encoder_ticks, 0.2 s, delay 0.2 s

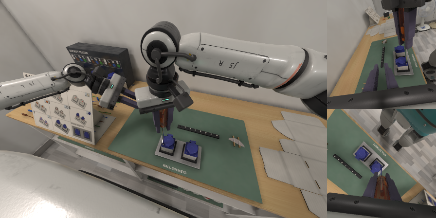R joints 98 -3 -83 92 -82 96 -119, 345 92 222, 0 0 -100, -58 82 0, 25. L joints 47 81 -53 117 -54 48 -69, 431 187 215, 26 -79 -55, -96 -18 -19, 20. Torso joints 378. Base. Camera 145 25 546, 64 21 -74, 31 -95 0
3159,2016,1102,3097,1114,3143,691,25,2588,2970,1451,3384,1434,2589,1267,20,378,0,0,2048

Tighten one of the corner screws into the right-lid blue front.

3143,2017,1102,3098,1099,3143,500,0,2587,2969,1450,3381,1434,2590,1266,20,378,0,0,2048
